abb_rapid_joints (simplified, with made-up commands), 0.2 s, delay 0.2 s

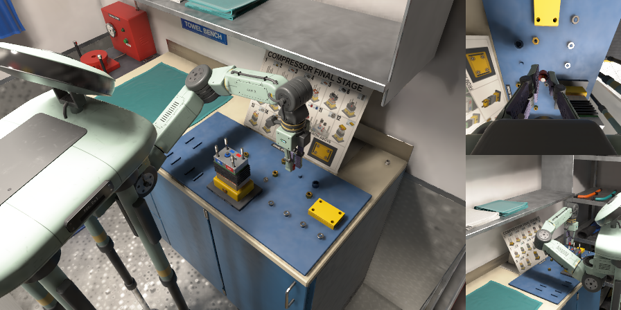R joints 8 113 71 95 -114 -105 -6, 459 -417 148, 1 -1 -100, -97 24 -1, 16. Torso joints 617. Base. Camera -229 -675 912, 59 40 -70, 48 -87 -9
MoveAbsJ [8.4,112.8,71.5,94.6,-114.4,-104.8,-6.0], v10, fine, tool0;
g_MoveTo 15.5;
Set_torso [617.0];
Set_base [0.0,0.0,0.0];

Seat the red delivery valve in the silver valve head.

MoveAbsJ [3.7,114.8,60.8,98.9,-121.6,-112.2,6.3], v300, fine, tool0;
g_MoveTo 8.0;
